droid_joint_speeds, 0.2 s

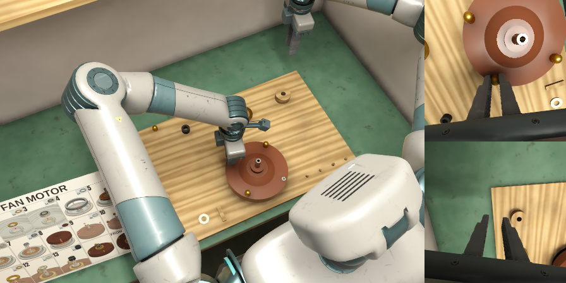R joints 98 44 -102 84 -84 84 -38, 680 -330 177, 0 0 -100, -98 22 0, 27. L joints 107 8 -123 119 91 -55 2, 446 -7 85, 0 0 -100, -97 23 0, 16. Torso joints 760. Base. Camera 21 214 1128, 42 -16 -89, -41 -91 -3

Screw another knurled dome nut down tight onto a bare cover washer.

[0.00, 0.00, 0.00, 0.00, 0.00, 0.00, 0.00, 0.79, 0.00, 0.01, 0.00, -0.01, 0.01, 0.00, -2.11, 1.00, -0.001, 0.000, 0.000, 0.00]
